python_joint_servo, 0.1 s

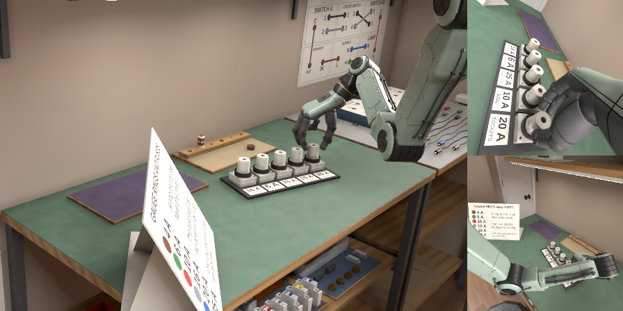R joints 52 20 92 39 -107 -76, 479 -307 85, 0 0 -100, 79 61 0, 37, tips 19 28 149, 30 84 150, 9 83 150, -13 49 80. Torso joints 724. Base. Camera -130 1282 723, 45 -81 -38, -86 -51 8
arm.servo_j([0.904, 0.351, 1.609, 0.684, -1.868, -1.321])
arm.gripper.move(0.037)
arm.move_thumb(0.019, 0.028, 0.149)
arm.move_index(0.030, 0.084, 0.150)
arm.move_middle(0.009, 0.083, 0.150)
arm.move_ring(-0.013, 0.049, 0.080)
torso.move(0.724)
base.move(0.000, 0.000, 0.000)

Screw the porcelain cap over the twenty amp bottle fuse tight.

arm.servo_j([0.904, 0.350, 1.610, 0.684, -1.868, -1.319])
arm.gripper.move(0.033)
arm.move_thumb(0.019, 0.031, 0.149)
arm.move_index(0.030, 0.080, 0.150)
arm.move_middle(0.009, 0.081, 0.150)
arm.move_ring(-0.013, 0.048, 0.079)
